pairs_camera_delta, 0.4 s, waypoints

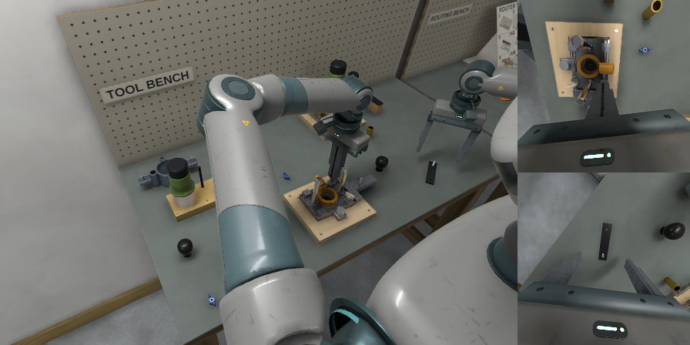R 560 -62 1042, 0 70 71, -90 -31 30, 104. L 215 2 959, -1 70 71, -62 -56 55, 4. Base. Camera 761, 0 -70 -71

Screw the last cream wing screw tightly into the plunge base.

R: position x=+0 y=+0 z=+0 | L: position x=+1 y=+1 z=-1 rotation rx=-0.7 ry=+45.1 rz=+45.2 grip=-4 | base forward=+0 left=+0 turn_left=+0.0
